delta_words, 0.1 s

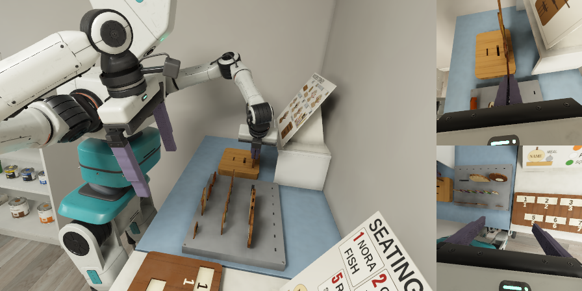R -107 250 468, 22 95 21, -20 25 -95, 128. L 172 414 913, 11 81 58, 98 0 -18, 3. Base. Camera 531, 3 39 92, 100 -7 0

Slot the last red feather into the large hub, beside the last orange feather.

R right 0 L right 1 down 3 away 6 tipaway 0 close 3 B500500500
